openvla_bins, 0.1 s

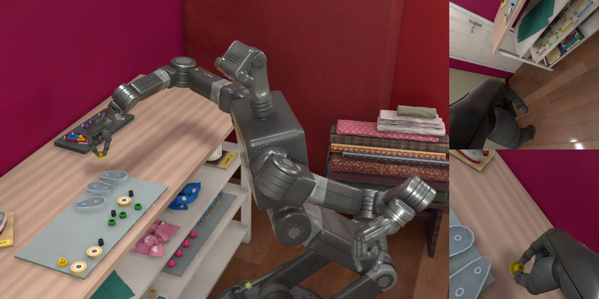R -425 6 2048, 2 86 51, -100 3 -2, 2, tips 15 34 124, 16 59 126, 7 44 67, -10 41 59, -22 41 54. L 358 294 1497, -3 99 11, 100 4 -9, 12, tips 15 -27 124, 16 -65 126, 7 -44 74, -10 -40 66, -21 -39 59. Base. Camera 1941, -1 -86 -51

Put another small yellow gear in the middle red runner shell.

123 119 144 128 128 128 0 128 128 128 128 128 128 128 128 128 128 128 128 128 128 128 128 128 128 128 128 128 32 128 128 128 128 128 128 128 128 128 128 128 128 128 128 128 128 128 128
